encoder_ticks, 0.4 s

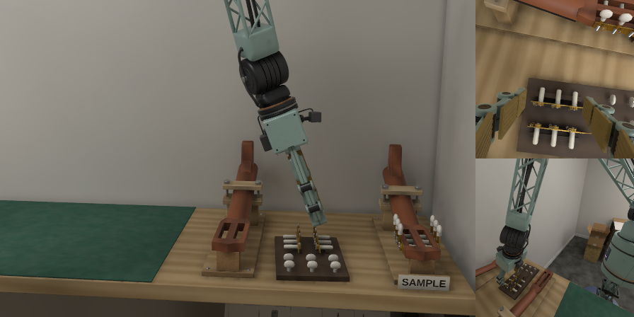R joints -47 55 106 105 -16 -64, 667 561 99, 37 2 -93, 5 -100 0, 94. Torso joints 332. Camera 632 -880 513, -10 97 -20, 99 10 1
1510,2668,3250,3248,1871,1322,94,332

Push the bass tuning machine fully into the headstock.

1509,2702,3248,3128,1878,1442,94,332
